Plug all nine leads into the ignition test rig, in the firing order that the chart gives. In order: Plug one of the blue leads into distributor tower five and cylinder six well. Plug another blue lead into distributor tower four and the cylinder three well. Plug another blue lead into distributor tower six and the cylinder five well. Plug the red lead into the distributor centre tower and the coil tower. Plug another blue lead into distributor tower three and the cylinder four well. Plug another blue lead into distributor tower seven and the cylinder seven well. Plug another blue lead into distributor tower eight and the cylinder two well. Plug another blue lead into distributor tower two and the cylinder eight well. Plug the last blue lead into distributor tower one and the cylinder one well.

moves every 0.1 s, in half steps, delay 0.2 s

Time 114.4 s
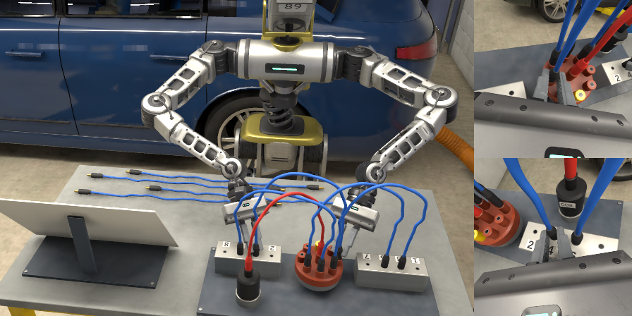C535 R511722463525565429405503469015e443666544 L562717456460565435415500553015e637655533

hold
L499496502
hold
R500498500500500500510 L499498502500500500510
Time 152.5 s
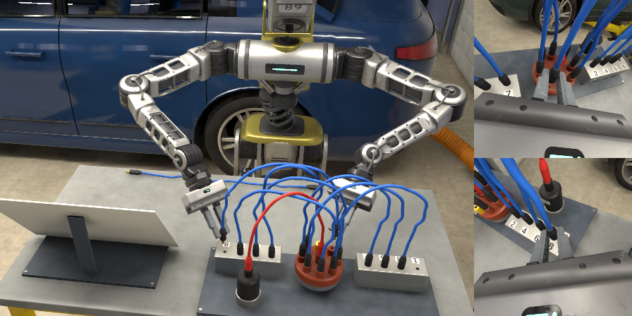C535 R491714466541567438416501445015e427658556 L560709465456556430415500553015e643658539

hold
hold
hold
R498508499 L502510501499500502500
R497516501 L503518503
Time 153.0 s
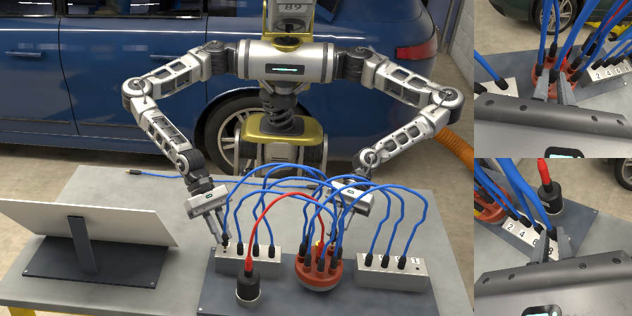C535 R492714465541567438416501445015e428659555 L559710464456556430415500553015e643658538

R499520502 L504522501e498506499
R499520502 L500520500
R500522500 L498520499
R500524500 L499524502
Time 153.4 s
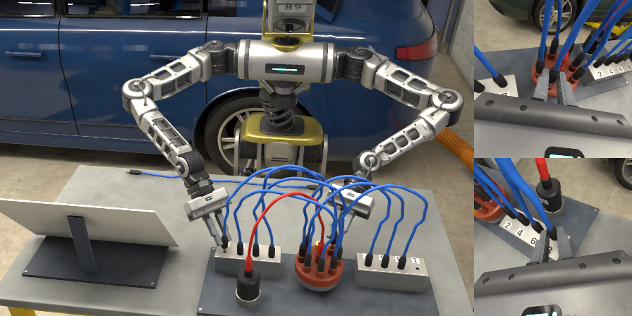C535 R492717466541567438416501445015e428660555 L560713464455555429415499553015e643660539

R500528500e506504495 L499528502
R500532500 L500532500
R500534500 L500536500
R500540500 L500542500
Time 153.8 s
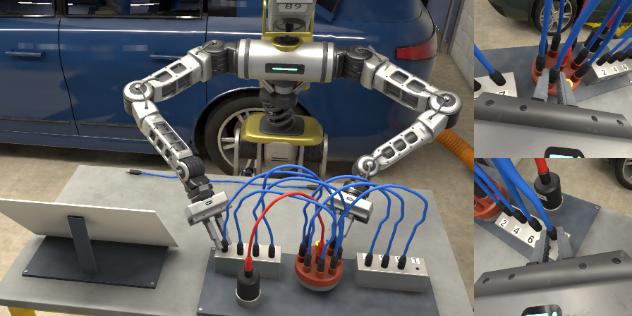C535 R492720466542566437416501445015e429661555 L559716464455554429415500553015e642662538

R500536500
R500532500
R500524500 L500526500
R500516500 L500516500
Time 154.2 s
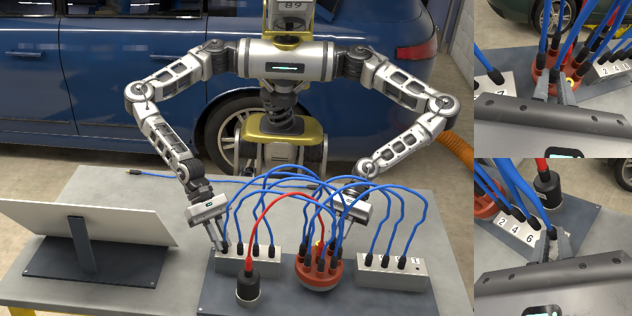C535 R492722466542564436416500445015e429662555 L559717464455552428415500553015e642664539

R500506500 L500508500
R500500500 L502500501
R500498500 L502498501
hold
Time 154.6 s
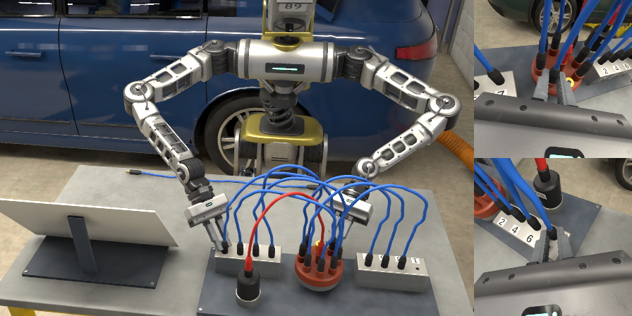C535 R492722466542566437416500445015e429662555 L559717464455553428415500553015e642663539

hold
R500498500500500500510 L500500500500500500510
R498500499500500500508 L500500500500500500508
hold
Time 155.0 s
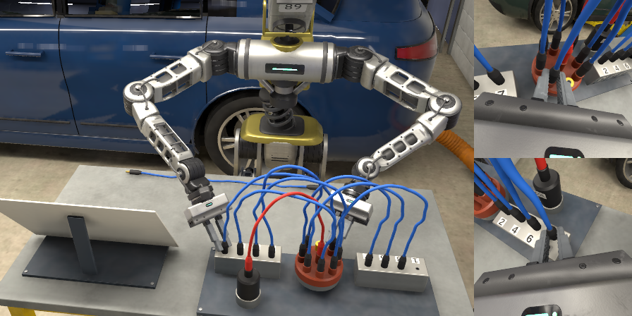C535 R492722465541566438416501445018e429662555 L559717464455555429415499553015e642663538

R497500501 L501500503
R491488516 L509490518
R480472531 L517478533
R466462550502498501500 L521468548503504499500
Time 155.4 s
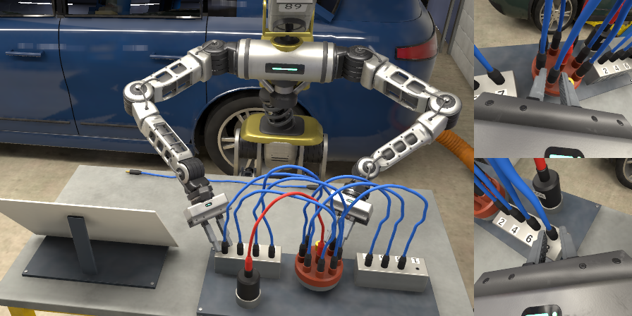C535 R491721466541566438416501445023e428661556 L560717464455555429415499553023e643662539

R454462561505496504500 L522468557505508497500
R449468564510488509500 L517472560511514491500
R451474564517482514505 L510480555519522487505
R456482560521480515500e487484523 L506486548522526482500e505432506
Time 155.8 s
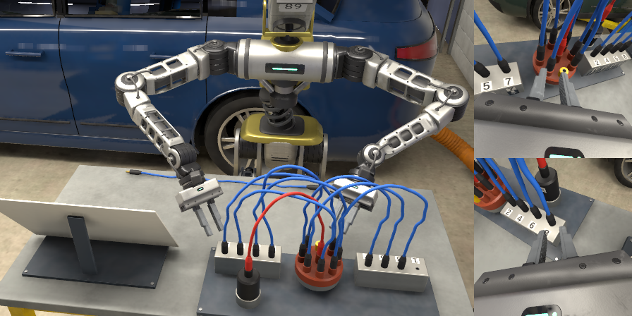C535 R483713477541569440417500444023e418655567 L564710475453558433417499556023e651656546

R460488555522480515500e486476525 L504490541523526480500e496456499
R461492553522480517500 L500492540521526479500e491450495
R461492553521480519500 L500496542522526477500
R460496555521480521500 L500496542520526477500
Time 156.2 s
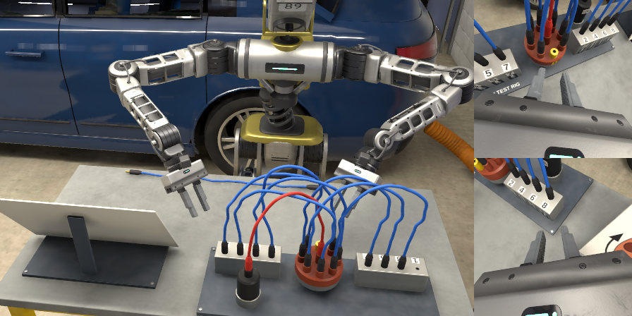C535 R475710488541579455425500434028e415652573 L565707484452571449427499568028e651647548

R456496555519482520500 L497498543520526477500
R455500557519482520500 L497500543518526474500
R455500557518482522500 L497502543515526473500
R454502559518482524500 L497504545515524473500
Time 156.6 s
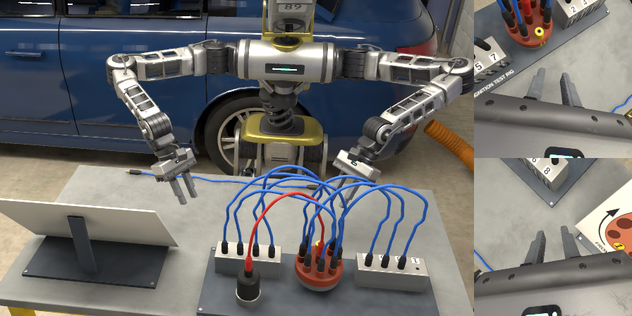C535 R464708501532591474436500423028e413649579 L565706494458586472443499582028e647638544

R454502559516482524500e492488525 L496504547515524473500
R454506561516482524500 L496506547513524473500
R454506559514482523500 L496508547511524472500
R456508562514482523500 L496510547509524471500e456476472
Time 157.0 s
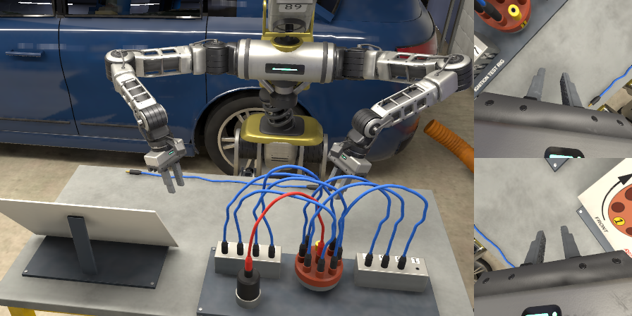C535 R456709512520597487446500416028e411647583 L565707503470595487457499590028e643635541

R453510563513482525500 L496510547509526471500e452472473
R453510563513482527500 L495512549507526471500
R456510562511482526500 L495514549505524470500
R456512562511482524500 L497514549505524470500
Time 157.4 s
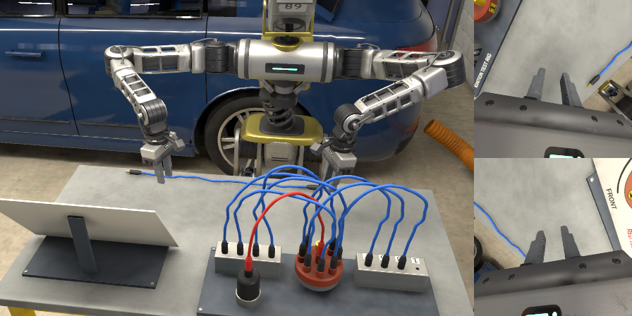C535 R446710526503600498458500409028e410647589 L564709513490599498475500597028e634630535

R456514562511482526500 L497514549505524470500
R456516560508482528500 L497516549501524471500
R457516558506482527500 L498518547499524470500
R458518560508484528500 L497520549499522468500e408490478
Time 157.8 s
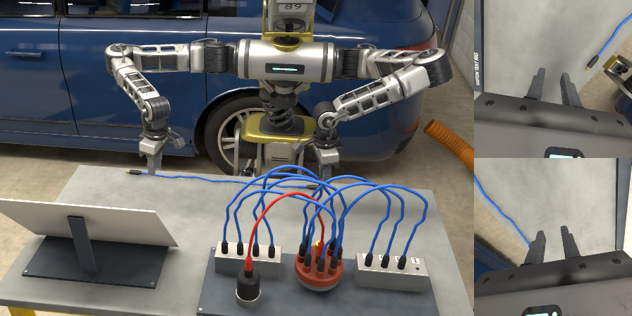C535 R436713539484599505471500404028e408649597 L563712524512599501493500600028e622627529

R458520562508486530500 L499522552499520468500
R455524564507490531500 L501526552498514466500
R455526566506494533500 L500530554497508463500
R455530564506496535500 L499534552495504463500
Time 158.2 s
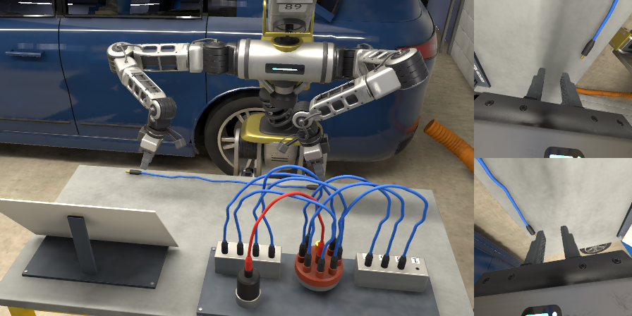C535 R425717553460591506484500401028e408653609 L563717536537593496511500599028e597626523

R458534562505498533500 L499536552495502463500
R461540557502500526500 L502542549496500472500
R465542552502500520500 L502544542498500480500e436562505
R474536536503500511500 L501538532499500489500e471560497
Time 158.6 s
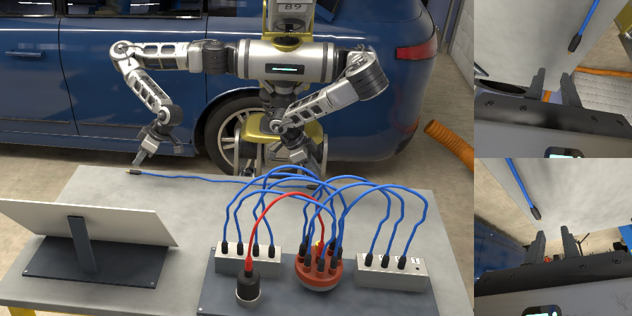C535 R416724567439579509486500401028e408654616 L562724547561579491514500599028e574636523

R485528522 L500528519e490548497
R495516511 L501516509e499518497
L501506503e497506501
R500500500
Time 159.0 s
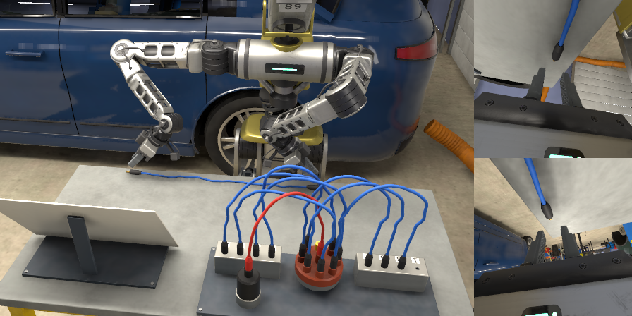C535 R411732574434574510486500401028e408654617 L563731553567574491514500599028e569645523

hold
hold
hold
R500512500 L501512498e510522495
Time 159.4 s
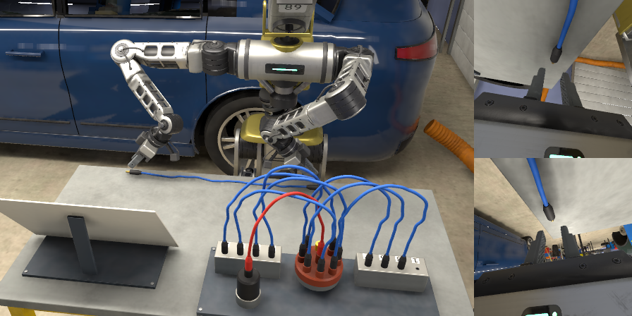C535 R411732574434574510486500401028e409654618 L563732553566574491514500599028e569645522

R498526499 L501526498e513542493
R500534500 L501534498e504540495
R500534500e498504487 L501534498498500499500e497532501
R500528500e498504474 L500528500e499528502
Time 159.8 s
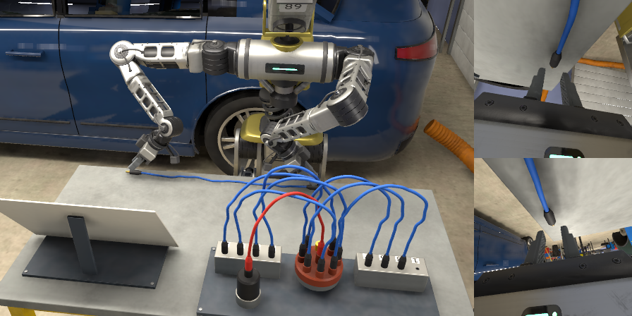C535 R411736574434574510486500401028e408655614 L563736553566574491514500599028e571651522

R501522498e499500475 L500522500e504528499
R503516499e501500484 L500516500e509524499
R500508500e501504496 L500510500e511520499
R500502500
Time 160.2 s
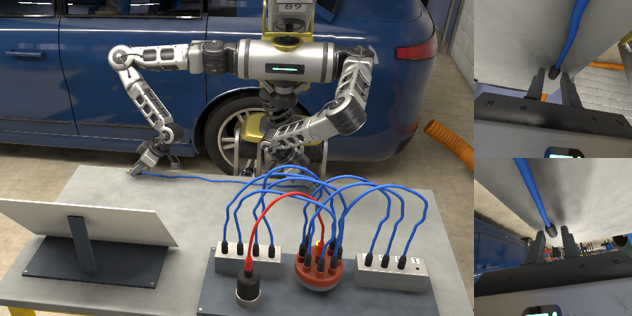C535 R411741574434574510486500401028e408656609 L563741553567574490514500599028e571657522

hold
R500500500
R500500500498500499472 L500500500500500500472
hold
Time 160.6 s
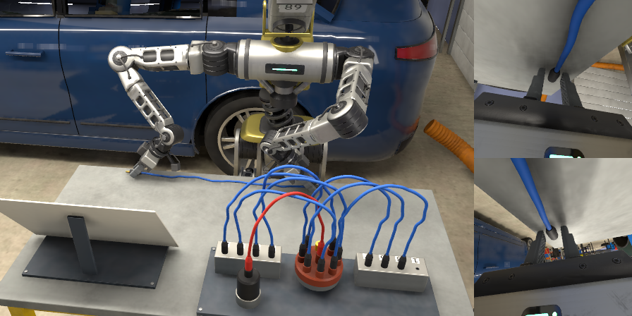C535 R411742574434574510486500401028e408656609 L563742553566574490514500599028e572659522

R500500500500500500500
hold
hold
hold
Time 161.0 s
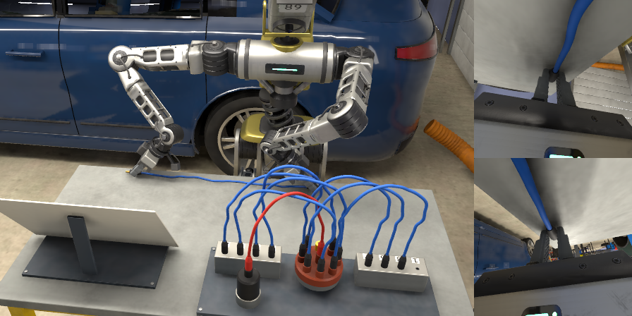C535 R411742574434574509486500401015e408656610 L563742553566574490514500599015e572659522

R511484491500502500500 L507484492501498503500
R523466480499504496500 L516466482501496504500
R539454470499510489500 L525454472501492509500
R546448466496518484500 L530448470502486515500
R550450465496522480500 L531450468502482521500
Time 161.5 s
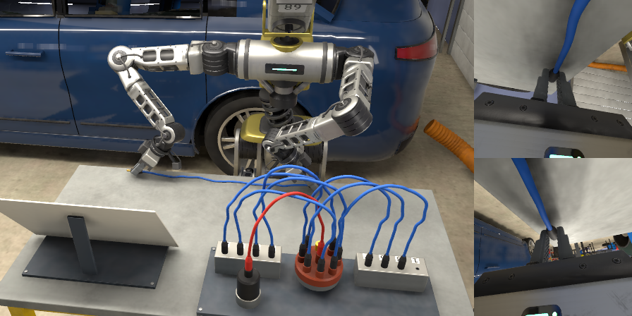C535 R414737571436576510484500401015e408655609 L565737550565576492512500599015e580652520

R552454468493524477500 L531454468501480525500
R556460469491526474500 L533460468501480525500
R558462468491526474500 L532462470500480527500
R561464465489524474500 L530464470498480527500
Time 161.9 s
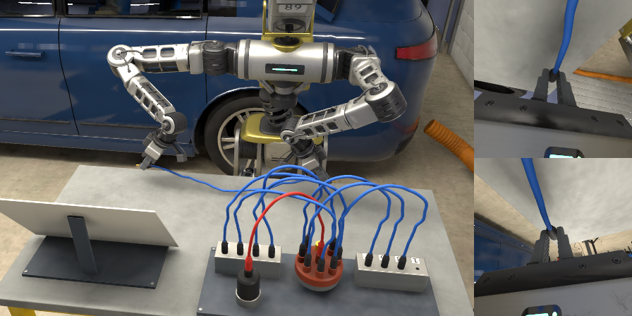C535 R424728565448584516470499405015e408654606 L571728544554584500500500600015e597643519

R563466465487524473500 L531466468496480526500
R567468466487524475500 L533468466496482526500
R570468463486524477500 L533468466494482527500
R575470460484524476500 L532470466494480527500
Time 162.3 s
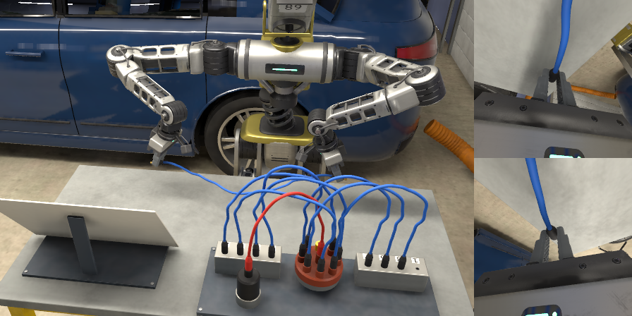C535 R437720558469594516453500412015e408653602 L578720538535593505485500599015e623636527

R577472461484526476500 L528472465494480525500e582500567
R579474460484526478500 L528474463492480525500e571506568
R582474458482524478500 L528476463490480524500
R584474457479524479500 L529478461490480526500
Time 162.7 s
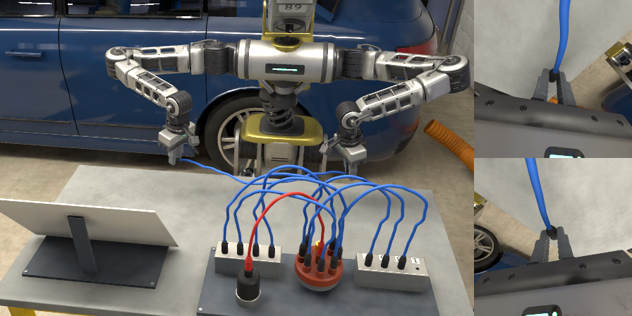C535 R453713550488599510437500422015e408651595 L585713530515599505471500596015e643635541

R584476457479524481500 L527478460488480526500
R585478455479524481500 L525478460488480524500
R585480455478524483500 L524480457488482524500
R586482453478524483500 L524484457487482523500
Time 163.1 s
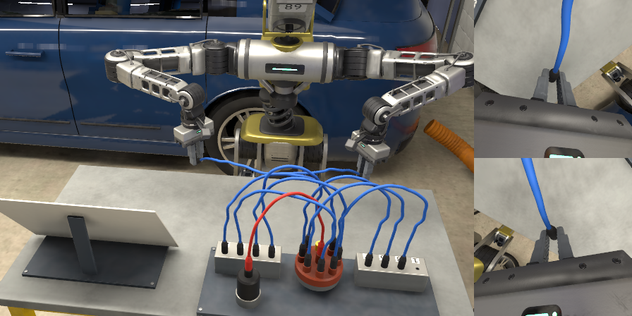C535 R471707541503600496424500435015e411650585 L591708522495600498457500590015e656640556

R584482453476524484500 L526484456484480524500
R582484452475526486500 L524486455484480524500
R582486452475524486500 L525488453485480522500
R584486446473522485500 L528490450483482522500
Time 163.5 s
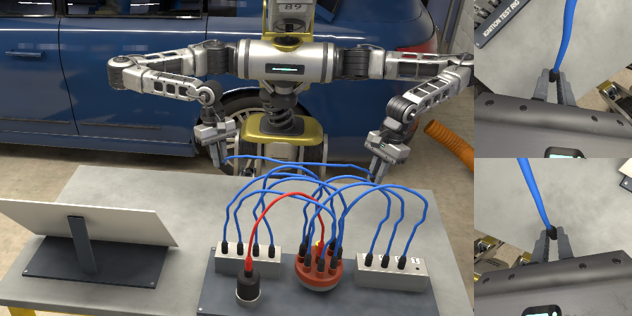C535 R489703531513597478413501450015e416649571 L596704513479597486445500583015e662645567

R584486444471520487500 L529490446480484523500
R585488441468516488500 L530490442478488525500
R587490435466510487500e569510433 L532494437475492526500
R585494430466504487500 L534496431475496526500
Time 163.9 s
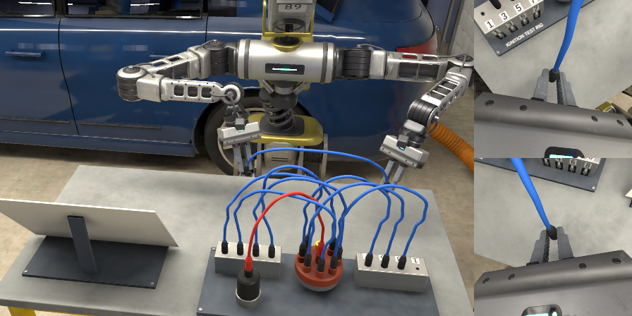C535 R508700520517589458406501465015e427650555 L602702502465589471434499575015e665650575

R581496429466500489500 L535500427477498526500
R576500425471500491500 L537504419479500521500
R571504419479500493500 L537510413485500514500
R564510415489500496500e564512470 L532516411491500508500e478478430
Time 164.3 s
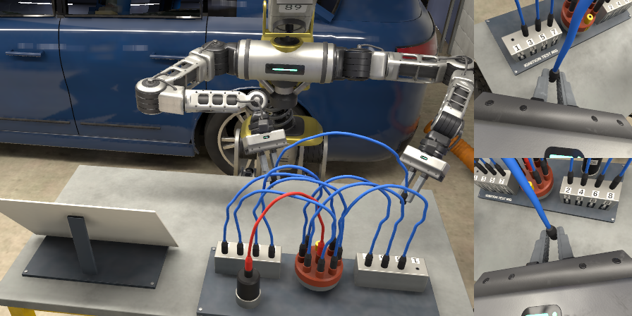C535 R528699503523572435405502469015e446656541 L610702485449573454432499573015e665651576

R558516413e565506474 L523522411e470484422
R556522415498500499500e566510476 L510526413e466498420
R551528417e567516481 L493536422
R540532424e559518487 L478536435
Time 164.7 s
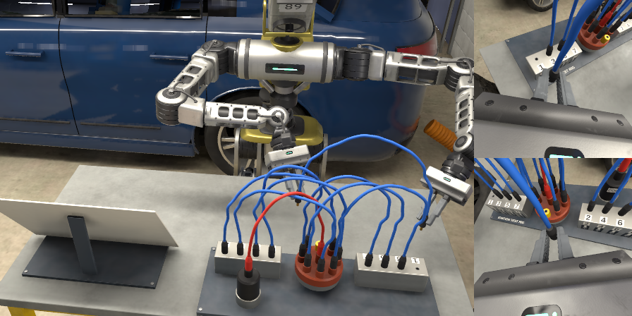C535 R543701486524567430405502469015e460658535 L617705466445567450432499573015e659649560

R530534438 L472534449
R518528455e523512499 L473526466e475524465
R508520469e521512498 L479520479
R501510484e511506499 L488510490
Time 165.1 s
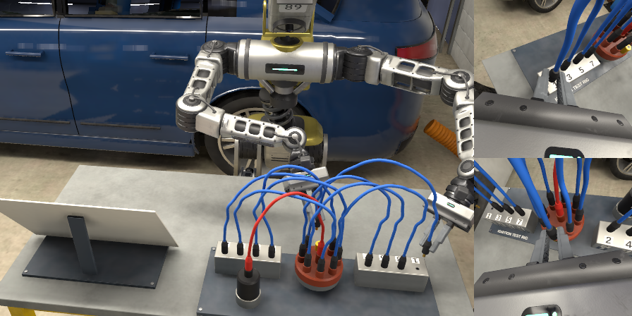C535 R551707472525567430405502469015e470661533 L613712454445567450432500573015e653651549

hold
R498502499
hold
hold
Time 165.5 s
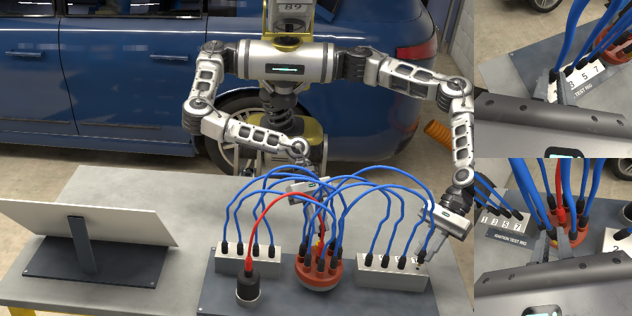C535 R553710468524567430405502469015e473663533 L610715451446567450432500573015e650654546

hold
R498506499496500501500 L499508502500498500500
R497514497492500500500 L499516504
R499520497 L499520504
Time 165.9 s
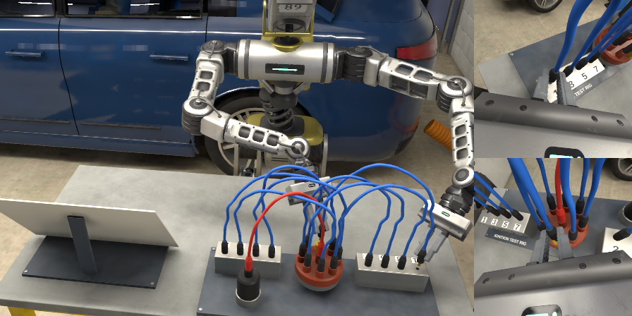C535 R552710468524566429405502469015e473663533 L610715451446567450432500573015e650654546

R500520500 L499520502
R500520500 L500522500
R500526500500500500500 L502524501501500498500e498520499
R500536500 L500532500e496520499
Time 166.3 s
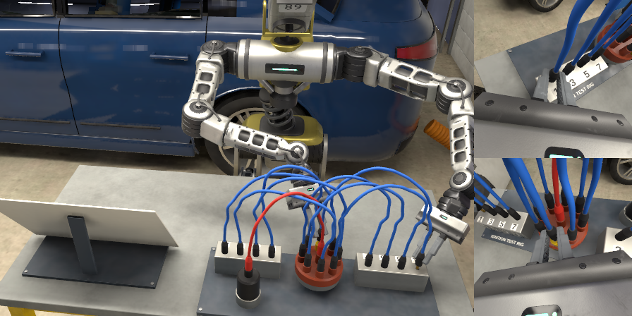C535 R552713468525563427405501469015e472666533 L610718452446567449431500573015e650656546

R500546500 L500536500
R500554500 L500534500
R501562498 L500540500
R501564498 L500540500
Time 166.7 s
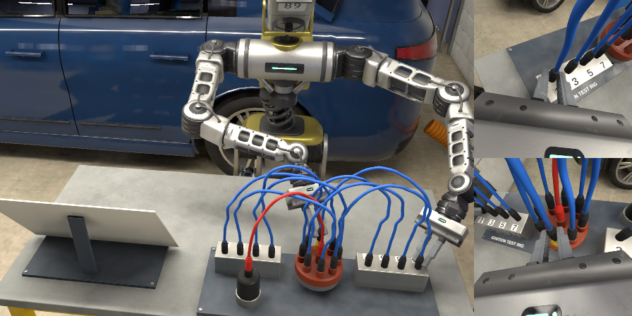C535 R552713468525560424405501469015e472668534 L610721452446566448431501572015e650659546

R499562497
R499554497 L500524500
R501546498 L500514500
R501536498 L500506500
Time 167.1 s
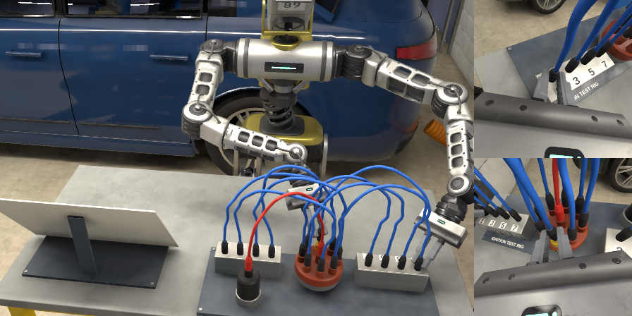C535 R552713468526558423405501469015e472668534 L610722452446566447431501572015e650660546

R501530498 L500498500
R501528498 L500496500
Re509498499
hold
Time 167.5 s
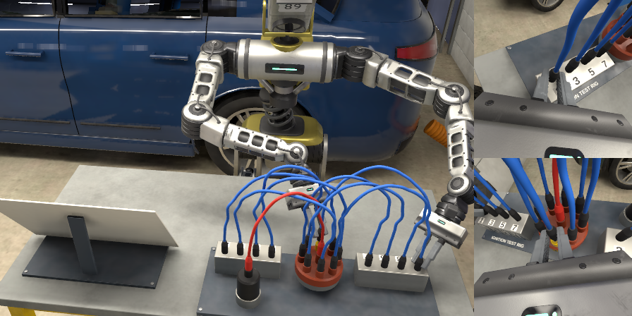C535 R552713468525561425405501469015e472667534 L610722451447567449431501572015e650659546

hold
hold
hold
hold
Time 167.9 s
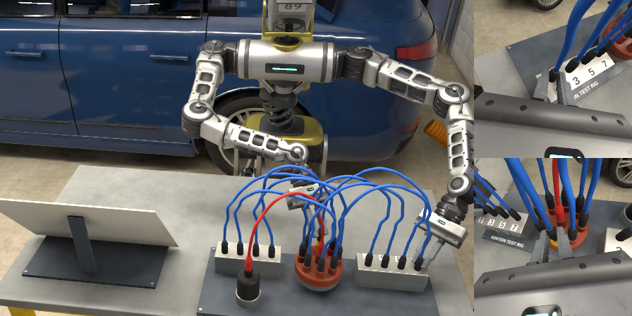C535 R552713468525562425405501469015e472666533 L610722451447568449431501572015e650659546

hold
R500516500 L500498500
R500504500 L500500500500500500500
R500494500
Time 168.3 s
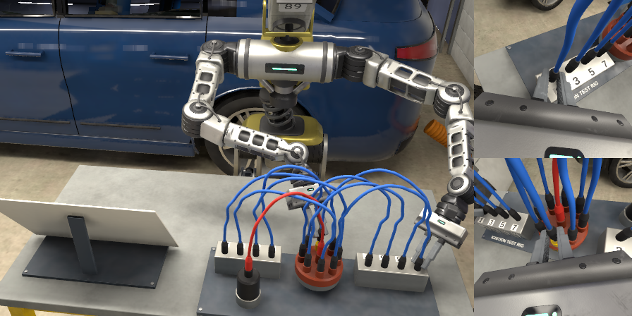C535 R552713468525562425405501469015e472666533 L610722451447568449431501572015e650659546

R500484500
R500480500
R500486500
R500494500
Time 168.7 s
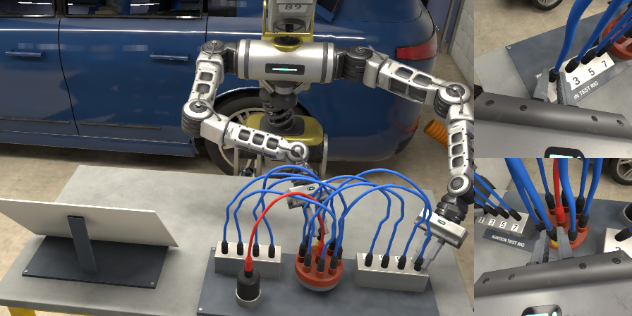C535 R552711468525564427405501469015e472664533 L610722451447568449431501572015e650659546

hold
hold
hold
hold
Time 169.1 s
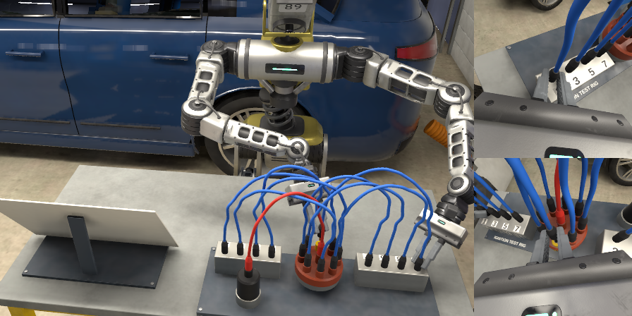C535 R552709468525564427405501469015e472664533 L610722451447568449431501572015e650659546

R499508502502500501500
R499516504504500501500
R501522503
R502522501
R500522500
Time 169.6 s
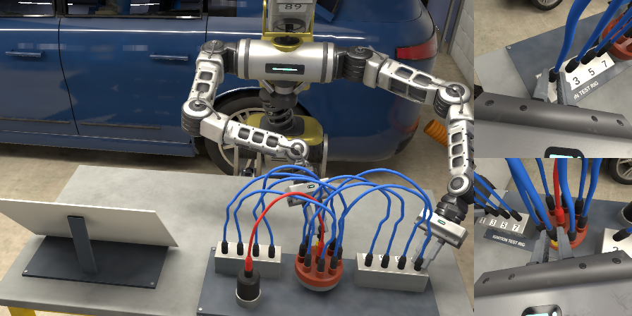C535 R552711468524565428405501469015e472664533 L610722451447568449431501572015e650659546

R497522501
R500528500
R500528500e504508501
R500530500e504506501
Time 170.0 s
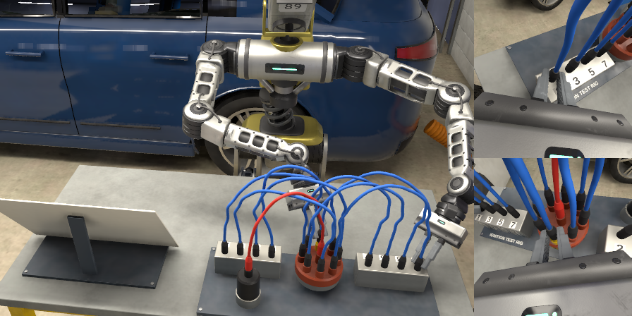C535 R552715468524565428405501469015e473667534 L610722451447568449431501572015e650659546

R498534499
R498528499
hold
R498520499
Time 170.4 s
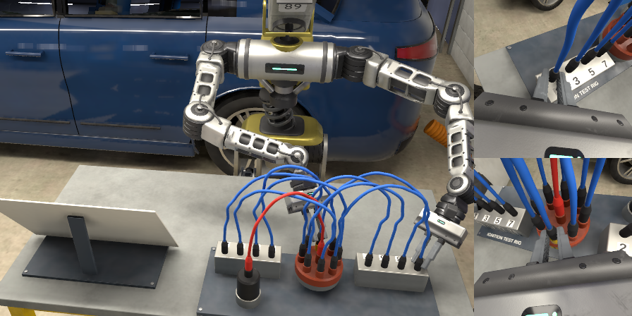C535 R552717468525563427405501469015e473667534 L610722452447568449431501572015e650659546

R500512500
R500506500
R500500500
R500498500
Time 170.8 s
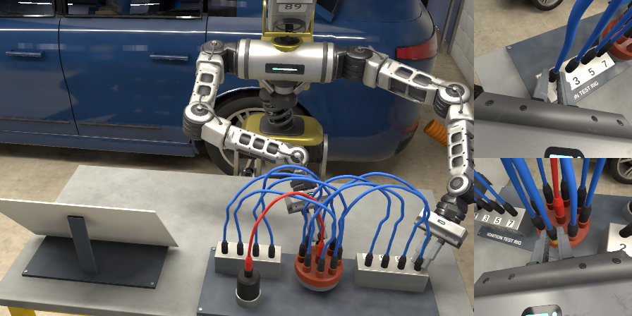C535 R552717468524564427405501469015e473667534 L610722451447568449431501572015e650659546

hold
hold
hold
R500500500500500500510 L499500502500498500510
R500500500500500500508 L499500502500498500508
